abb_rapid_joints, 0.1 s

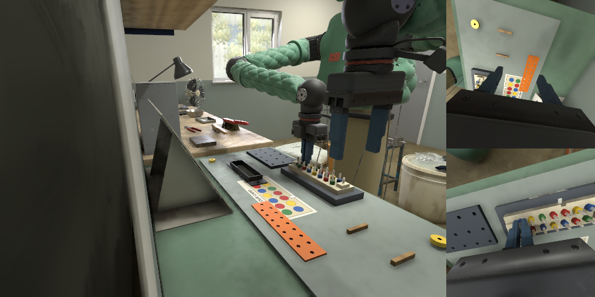R joints 80 4 -98 87 -101 80 -83, 695 249 928, 1 0 -100, 20 98 0, 5. L joints 89 53 -94 73 -90 85 99, 919 514 1073, 0 0 -100, 98 -20 0, 72. Torso joints 784. Base. Camera 1299 707 1193, -50 -81 -30, -84 54 -3
T_ROB_R: MoveAbsJ [79.7,3.9,-98.2,87.3,-100.9,80.4,-83.4], vmax, fine, tool0;
T_ROB_R: g_MoveTo 4.8;
T_ROB_L: MoveAbsJ [89.4,52.7,-93.6,73.4,-89.5,85.5,99.1], vmax, fine, tool0;
T_ROB_L: g_MoveTo 71.8;
Set_torso [783.5];
Set_base [0.0,0.0,0.0];

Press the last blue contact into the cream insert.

T_ROB_R: MoveAbsJ [79.2,3.8,-98.5,86.8,-101.1,80.1,-83.6], vmax, fine, tool0;
T_ROB_R: g_MoveTo 0.0;
T_ROB_L: MoveAbsJ [89.3,52.6,-93.6,73.2,-89.5,85.5,99.0], vmax, fine, tool0;
